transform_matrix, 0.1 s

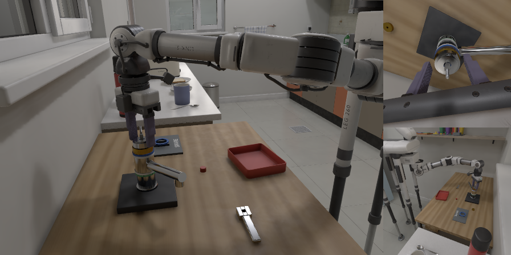R 845 -180 151, 0 0 -100, -33 95 0, 59. Base. Camera 1010 450 413, -40 -85 -35, -89 44 -5
matrix: -0.945 -0.327 -0.005 0.845 -0.327 0.945 0.004 -0.180 0.003 0.005 -1.000 0.151; gripper: 0.059
base: 0.000 0.000 0.000

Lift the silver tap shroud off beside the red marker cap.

matrix: -0.945 -0.327 -0.004 0.845 -0.327 0.945 0.002 -0.180 0.003 0.003 -1.000 0.148
